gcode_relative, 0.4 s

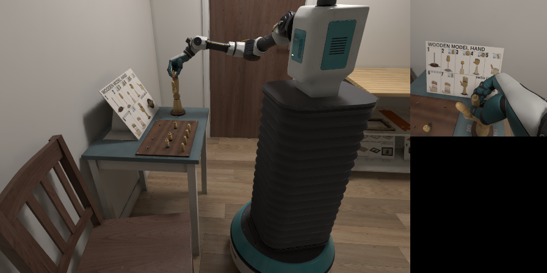R 524 -533 971, 24 50 -84, 92 -40 2, 10, tips 16 32 124, 26 57 125, 7 58 125, -10 43 56, -22 42 51. Base. Camera 537 875 1366, -11 -86 -50, -99 14 -2

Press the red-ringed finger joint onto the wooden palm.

G91 G1 X0.3 Y-3.8 Z11.5 A0.0 B0.0 C0.0 S0.0
